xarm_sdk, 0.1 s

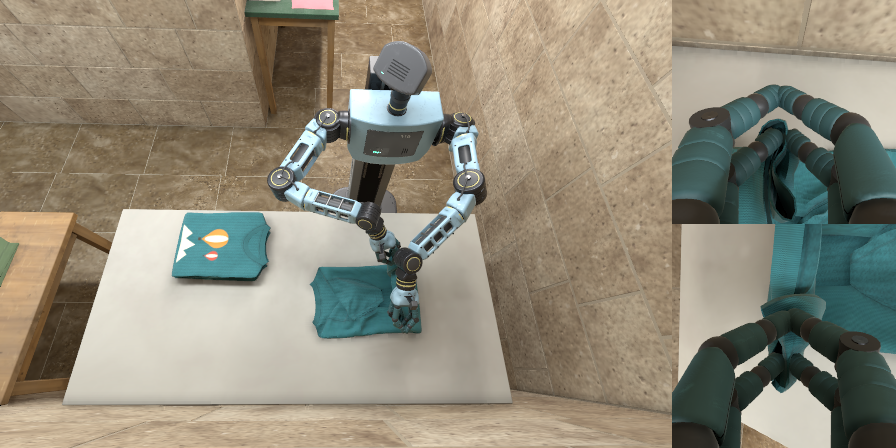R 512 -2 193, 33 47 -82, 15 -88 -45, 0, tips 18 0 130, 19 8 133, -19 8 130, -19 -6 131. L 741 14 199, 80 0 -60, 4 -100 6, 0, tips 19 1 130, 19 -7 133, -19 -8 131, -19 7 131. Base. Camera 844 -231 1226, -40 3 -91, -1 100 3
right.set_servo_cartesian([512.3, -2.4, 192.8, -151.3, -21.4, -1.7])
right.set_gripper_position(0)
right.move_thumb(18.1, -0.2, 130.1)
right.move_index(18.6, 7.7, 132.6)
right.move_middle(-18.6, 8.4, 130.4)
right.move_ring(-18.6, -6.4, 131.0)
left.set_servo_cartesian([741.0, 13.8, 199.3, 174.8, -52.8, 6.4])
left.set_gripper_position(0)
left.move_thumb(18.8, 0.9, 130.3)
left.move_index(18.6, -7.1, 132.8)
left.move_middle(-18.6, -8.4, 131.5)
left.move_ring(-18.6, 6.7, 130.8)
base.move(0.0, 0.0, 0.0)

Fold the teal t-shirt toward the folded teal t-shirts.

right.set_servo_cartesian([512.3, -2.5, 192.8, -151.4, -21.4, -1.6])
right.move_thumb(18.4, 36.4, 95.3)
right.move_index(18.6, -43.3, 70.9)
right.move_middle(-18.6, -39.4, 76.5)
right.move_ring(-18.6, 41.4, 73.5)
left.set_servo_cartesian([741.1, 13.8, 199.3, 174.6, -52.8, 6.5])
left.move_thumb(19.1, -36.7, 95.7)
left.move_index(18.6, 43.2, 71.8)
left.move_middle(-18.6, 41.4, 73.6)
left.move_ring(-18.6, -42.1, 73.8)
base.move(2.6, -46.4, 0.0)
